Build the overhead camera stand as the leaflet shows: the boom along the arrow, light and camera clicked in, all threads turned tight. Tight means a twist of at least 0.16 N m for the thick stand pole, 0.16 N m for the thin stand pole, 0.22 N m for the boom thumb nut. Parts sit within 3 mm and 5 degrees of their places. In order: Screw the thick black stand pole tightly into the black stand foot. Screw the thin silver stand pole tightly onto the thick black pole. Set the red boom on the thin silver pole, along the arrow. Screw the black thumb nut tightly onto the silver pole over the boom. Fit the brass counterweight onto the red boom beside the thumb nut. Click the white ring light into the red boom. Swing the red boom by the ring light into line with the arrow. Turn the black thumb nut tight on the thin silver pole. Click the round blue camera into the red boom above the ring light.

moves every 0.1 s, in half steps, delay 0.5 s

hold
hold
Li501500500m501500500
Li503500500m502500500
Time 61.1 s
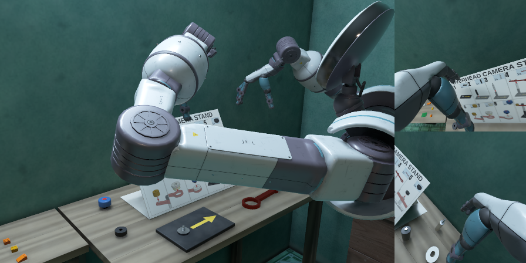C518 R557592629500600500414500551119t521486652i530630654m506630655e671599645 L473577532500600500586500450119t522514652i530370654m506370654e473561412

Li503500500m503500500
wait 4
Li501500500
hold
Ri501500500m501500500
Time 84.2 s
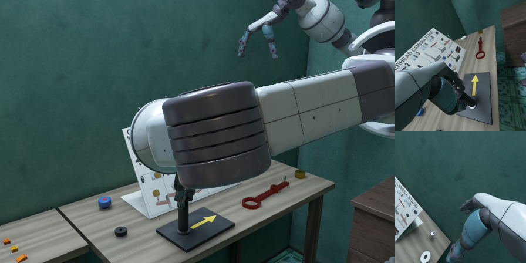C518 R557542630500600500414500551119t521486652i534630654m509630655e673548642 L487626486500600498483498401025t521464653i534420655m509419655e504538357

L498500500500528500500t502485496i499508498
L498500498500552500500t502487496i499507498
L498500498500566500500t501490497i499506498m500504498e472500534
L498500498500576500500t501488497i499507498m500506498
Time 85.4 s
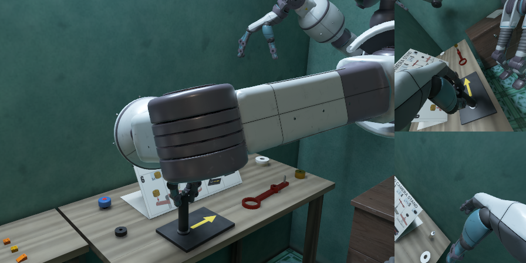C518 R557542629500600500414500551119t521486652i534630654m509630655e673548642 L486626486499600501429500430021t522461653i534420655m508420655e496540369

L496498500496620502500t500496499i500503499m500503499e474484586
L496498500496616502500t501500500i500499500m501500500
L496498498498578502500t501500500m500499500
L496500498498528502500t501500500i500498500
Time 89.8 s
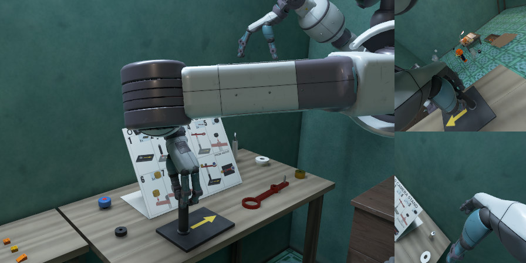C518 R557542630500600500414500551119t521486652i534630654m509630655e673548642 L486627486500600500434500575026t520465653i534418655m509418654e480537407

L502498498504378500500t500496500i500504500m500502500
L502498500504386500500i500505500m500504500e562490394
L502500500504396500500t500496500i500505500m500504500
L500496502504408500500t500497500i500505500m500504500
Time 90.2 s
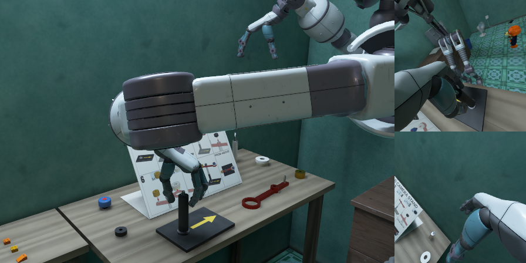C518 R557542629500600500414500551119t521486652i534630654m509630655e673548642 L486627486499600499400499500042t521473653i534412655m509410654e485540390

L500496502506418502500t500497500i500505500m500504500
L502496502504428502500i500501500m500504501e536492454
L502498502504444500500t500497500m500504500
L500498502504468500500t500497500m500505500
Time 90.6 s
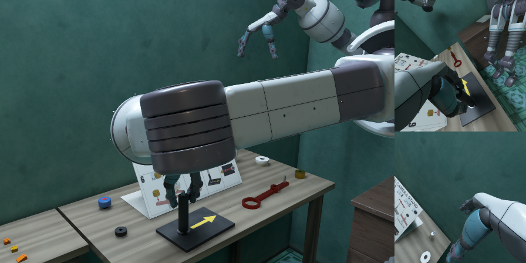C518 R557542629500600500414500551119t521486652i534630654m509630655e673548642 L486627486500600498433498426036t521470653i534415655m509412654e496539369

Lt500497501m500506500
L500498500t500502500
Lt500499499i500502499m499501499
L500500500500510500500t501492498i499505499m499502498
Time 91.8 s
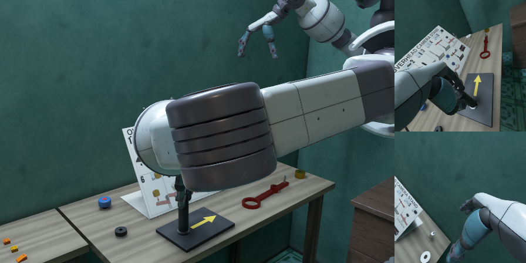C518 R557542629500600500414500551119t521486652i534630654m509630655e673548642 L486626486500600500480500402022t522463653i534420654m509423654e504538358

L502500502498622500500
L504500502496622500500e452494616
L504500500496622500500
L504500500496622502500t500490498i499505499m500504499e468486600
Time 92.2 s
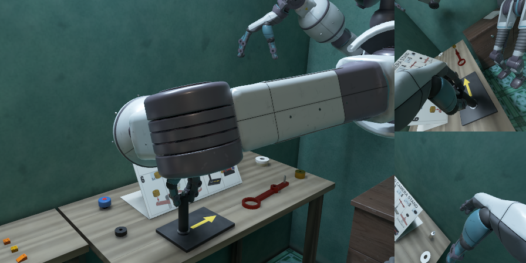C518 R557542629500600500414500551119t521486652i534630654m509630655e673548642 L486627486499600501426500432021t522463653i534420654m509423654e495539370

L502500498496622502500t500497500i500501500m500501500
L502498498496612502500t500499500i500499500m500499500e482480566
L502500498498570502500t500500499i500499500m500499500
L500500498498516502500i500499500m500498500
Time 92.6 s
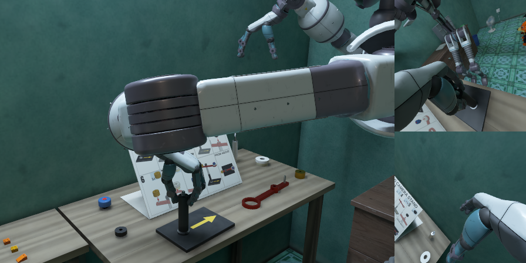C518 R557542630500600500414500551119t521486652i534630654m509630655e673548642 L487627487500600502401500510021t521463653i534421654m509423654e484540392

L498500496498452502500t500500499i500499500m500498500
L498502496498404502500t500502500i500496500m500496500e512510452
L496502496500382502500t500507500i500493500m500491500
L496500498500376502500t500507501e526506414
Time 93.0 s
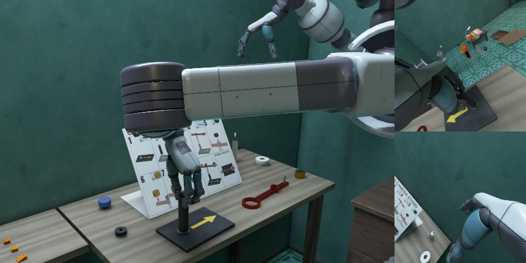C518 R557542630500600500414500551119t521486652i534630654m509630655e673548642 L488627487501600501441500581023t522465653i534420655m509423654e479537408

L498500496502376500500t500505501m500494500
L498498496502376500500t500501500e544504388
L500500496502376500500
L498498498502378500500t500496500i500502500m500502500e558498388
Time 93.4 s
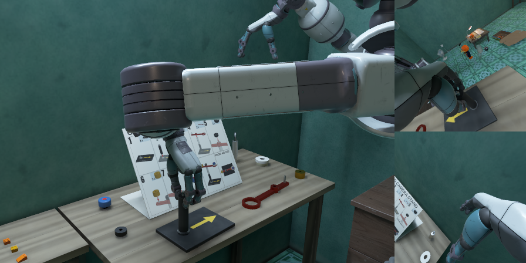C518 R557542630500600500414500551119t521486652i534630654m509630655e673548642 L488627487500600500425500566028t521467652i534418655m509420654e480538405

L500498498504384500500t500495500i500505500m500505500
L500498500504392500500i500505500e560486404
L502500500504404500500t500496500i500505500m500505500
L502498502504416502500t500497500i500505500m500505500
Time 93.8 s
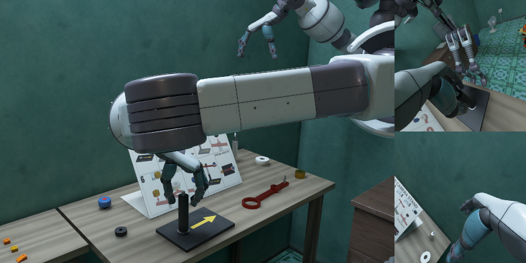C518 R557542629500600500414500551119t521486652i534630654m509630655e673548642 L487627486499600499401499486041t521474653i534412655m509412654e486539386

L502500500504428502500t500497500i500505500m500505500
L502498500504436502500t500496500i500505500m500505500
L502498500502458500500t500496500i500499500m500499500
L500498500502484500500t500496500
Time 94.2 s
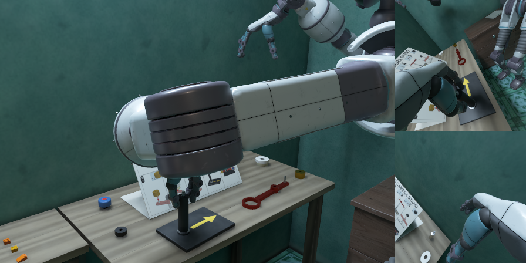C518 R557542629500600500414500551119t521486652i534630654m509630655e673548642 L487627486500600498442499418032t521469653i534416655m509416654e498538366

L498500500500518502500t501496499i499504499m500504498
L498500500500546502500t501491497i499508498m500508497e482496522
L498502500500564500500t501486495i499511497m500511496
L498500500500574498500
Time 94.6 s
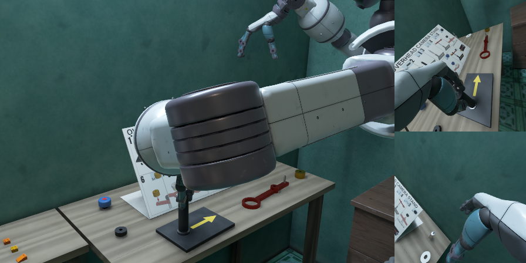C518 R557542630500600500414500551119t521486652i534630654m509630655e673548642 L487627486500600499492499400024t521465653i534421655m509420655e505537356

L500500500500586498500t500486496m499509497e456504558
L500500500500598500500
L498500500498608500500
L498500500498616500500i498508498e440504606
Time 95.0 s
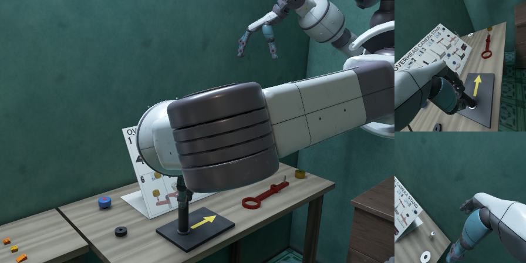C518 R557542629500600500414500551119t521486652i534630654m509630655e673548642 L487627486500600500485500401022t522463653i534422655m509420654e504537357

L498500500496620500500
L498500502496622500500e448496616
L500500502496624500500e454492616
L500500500496624502500t501487497i499507498m500507498
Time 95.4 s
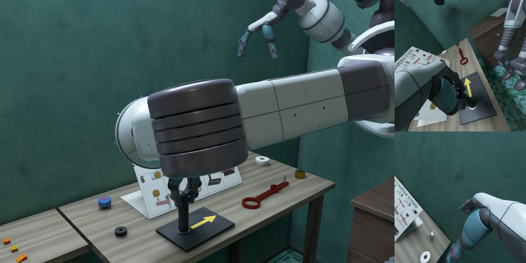C518 R557542629500600500414500551119t521486652i534630654m509630655e673548642 L487627486499600501432500427021t522463652i534423654m509421654e496538368

L500500500496622502500t500494499i500503499m500503499e472486592
L500498500498620502500t500499500i500499500m500499500
L500498500498588502500t500500499e488484552
L500500500i500499500m500499500
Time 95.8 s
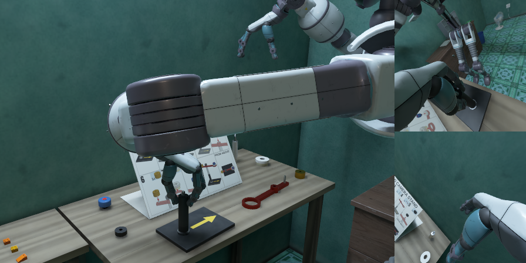C518 R557542630500600500414500551119t521486652i534630654m509630655e673548642 L487627486500600502400500501021t522463652i534423655m508422654e485539389

L500500500498476504500t499500500i500499500m500499500
L500502498498420502500t499501500i500498500m500498500e508512464
L498502498498388500500t499505500i499493500m500494500
L498500498500378500500t500509500i500491500m500492500e524512418
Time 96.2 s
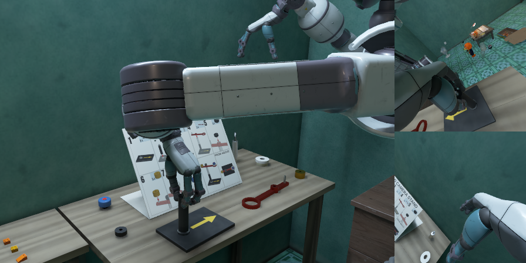C518 R557542630500600500414500551119t521486652i534630654m509630655e673548642 L487627486501600501436500577022t522465653i534423655m508421655e480537406

L498500496500376500500t500507501i500493500
L500498498502376500500t500502501m501497500e540504392
L502502496502376500500
L500498498502376502500t500497500i500501500m501501500e558496380
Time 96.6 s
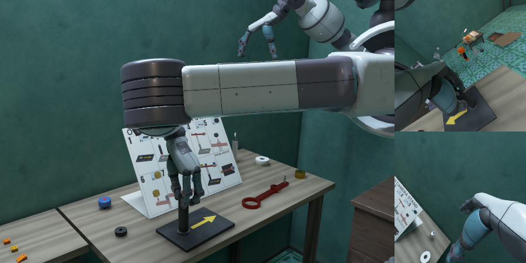C518 R557542630500600500414500551119t521486652i534630654m509630655e673548642 L487627486500600500431500572026t521466653i534421655m508420654e480537406

L500498498502380500500t500494500i500505500m500504500
L500498500504388500500t500493500i500506500m500505500e562490398
L502502498504400502500t500494500i500506500m500505500
L502498500504412502500t500495500i500506500m500505500
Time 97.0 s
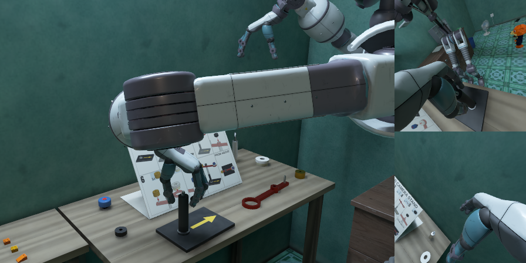C518 R557542629500600500414500551119t521486652i534630654m509630655e673548642 L487627486500600499400500494042t521474653i534412655m509412655e485539389

L502498502504424500500t500495500i500506500m500505500
L500498502504432502500t500495500i500501500m500501500e532490460
L500498500502448502500t500498499i500502499m500501499
Lt501493498i499504499m500503499
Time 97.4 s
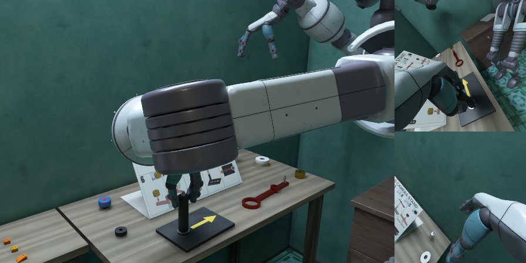C518 R557542629500600500414500551119t521486652i534630654m509630655e673548642 L487627486500600498437499422032t521468654i534416655m509415655e496538368

L502500500502492500500t502487496i498508498m499507498
L500500502t503483495i498510497m499508497
hold
Lm500507497
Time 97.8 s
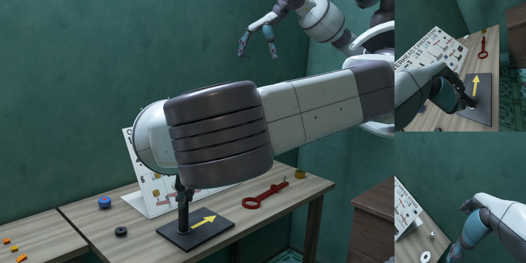C518 R557542629500600500414500551119t521486652i534630654m509630655e673548642 L487627486500600499488499401023t521464654i534421655m509419655e504537357

L500500500500514500500
L498500500500538500500
L498500500500558500500
L498500500500570500500
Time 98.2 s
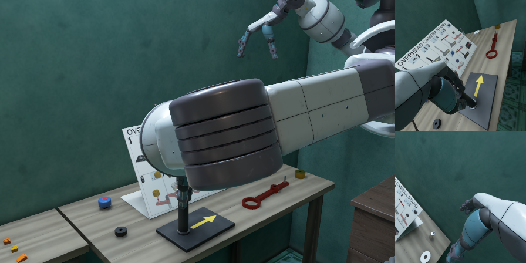C518 R557542629500600500414500551119t521486652i534630654m509630655e673548642 L487627486500600500500500400021t521463653i534422655m509421654e506536355

L498500500500580500500e460504552
L498500498498592500500
L498500498498604500500e442506590
L496500498498614498500
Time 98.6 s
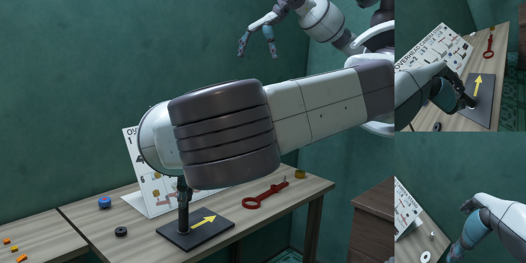C518 R557542629500600500414500551119t521486652i534630654m509630655e673548642 L487627486500600500488500401021t522462653i534422655m509421654e505537357

L496500500498620498500e440500614
L496500500496622500500
L496500500496622502500e452490616
L496500500496622502500
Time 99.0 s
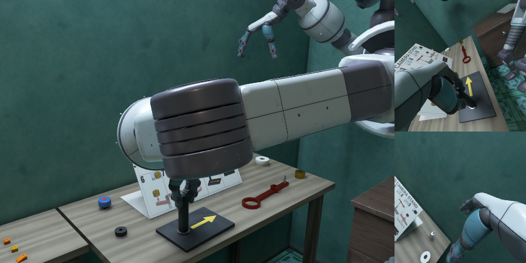C518 R557542629500600500414500551119t521486652i534630654m509630655e673548642 L487627486499600501438500422021t522462653i534421655m509421654e497538366

L496498498498620502500t501491498i499506499m500505499e470486596
L496498498498620502500t501498500i500501500m500501500
L496498498498604502500t501500500i500499500m500499500e486482560
L496500500498560502500t501500500
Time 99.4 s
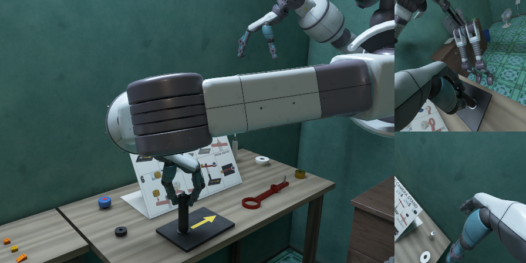C518 R557542630500600500414500551119t521486652i534630654m509630655e673548642 L486627486500600502400500493021t521462653i534421655m509420654e486539387

L498500500498502502500t501500500i500498500
L502504498498440502500t500501500i500498500m500500499e506512474
L502502498500398500500t501504499i500495500m500497499e512512448
L500502498500378500500t501509500i500492500m500492500
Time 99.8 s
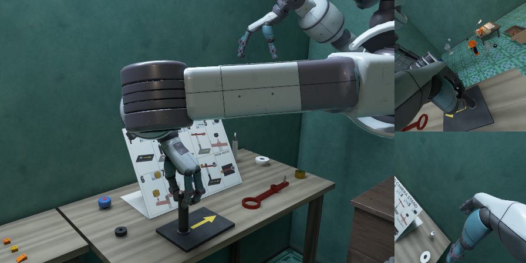C518 R557542630500600500414500551119t521486652i534630654m509630655e673549642 L486627486501600501430500571022t520463653i534422655m509420655e480537406

L500500500502376500500t500508500e528512408
L502498500502376500500t500505500m500497500
L502498498502376500500t500501500m500501500e544502390
L504500498502376500500
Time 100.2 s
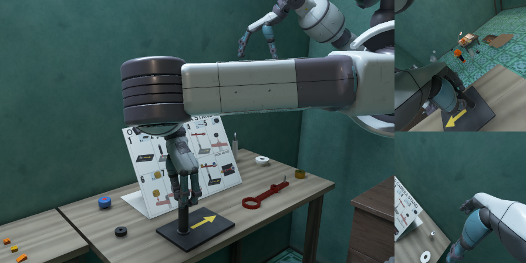C518 R557542630500600500414500551119t521486652i534630654m509630655e673548642 L486627486500600500437500578025t521464653i534420655m509417655e479536408

L502498500504378500500t500497500i500503500m500502500e560496384
L502498500504384500500t500495500i500506500m500505500
L500498500506394500500
L502498500506406500500t500496500i500506500m500505500e552490426
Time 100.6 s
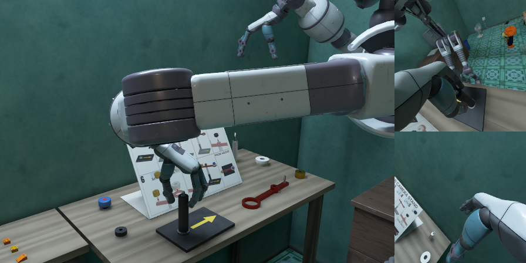C518 R557542630500600500414500551119t521486652i534630654m509630655e673548642 L486627486499600499400499504041t521472653i534412655m509410654e484539391

L502496500504418502500t500497500i500506500m500505500
L502496502504428502500t500497500i500501500m500505500
L500498502504440502500t500497500m500505500
L500498502504464500500t500497500m500505500
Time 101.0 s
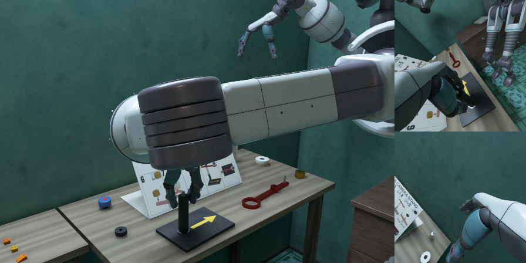C518 R557542629500600500414500551119t521486652i534630654m509630655e673548642 L486627486500600498431498428036t521470653i534415655m509413654e495538370

L500498502502492500500t500496500m501500500
L500500500500524500500t500496499i499504499m500501499
L500500500500548500500t501491497i499507498m500505497
L500500500500566500500t501485496i499510498m499508497e472500534
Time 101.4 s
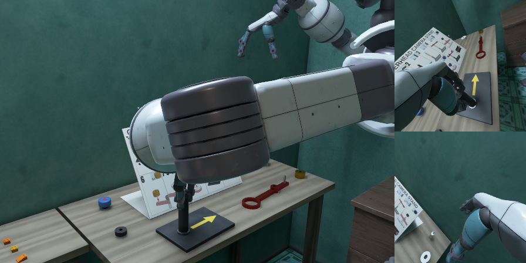C518 R557542629500600500414500551119t521486652i534630654m509630655e673548642 L486627486500600499483499401026t522466653i534420655m509420655e504536358

L500500500500576498500t501486496
L498500500500588498500t501486496i499509498m500508497
L498500500500598500500e448506578
L500500500500610500500
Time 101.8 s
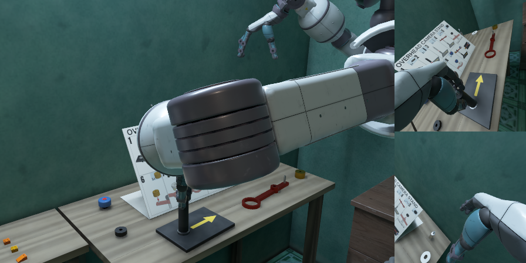C518 R557542629500600500414500551119t521486652i534630654m509630655e673548642 L486627486500600500492500400024t522464653i534419655m509421655e505536356

L500500500498618500500e440500610
L498500500498622500500
L498500498496622500500e450492616
L498500498496622502500
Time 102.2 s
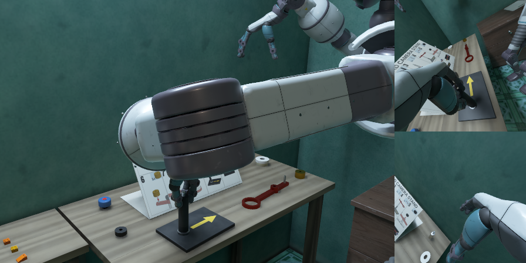C518 R557542630500600500414500551119t521486652i534630654m509630655e673548642 L486627486500600500444500417021t522462653i534421655m508422654e498538365

L498498498498622502500t502489497i499507498m500507497e468486600
L498498498498622502500t501496499i500502499m500503499
L496498498498616502500t501500500i500499500m500499500e482480570
L496498498498578502500t501500500
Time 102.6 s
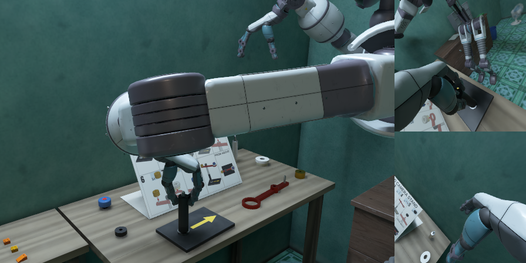C518 R557542630500600500414500551119t521486652i534630654m509630655e673548642 L486627487500600502401500484021t521462652i534421655m509422654e487539385

L496498498498528502500t501500500i500499500
L498500496498462502500t500501500i500498500m500500499
L500502498500410502500t500502500i500497500m500499499e510512458
L500504498500382500500t501507500i500493500m500494499
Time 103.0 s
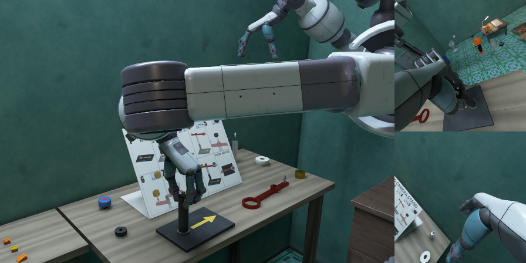C518 R557542630500600500414500551119t521486652i534630654m509630655e673548642 L487627487501600501424500565021t520463652i534421655m509422654e480537405

L500502500500376500500t501508500i500493500m500491500e524508416
L500500498502374500500t501505500
L500498498502374500500i499498500m500498500e542504388
L502500496502374500500m500501500
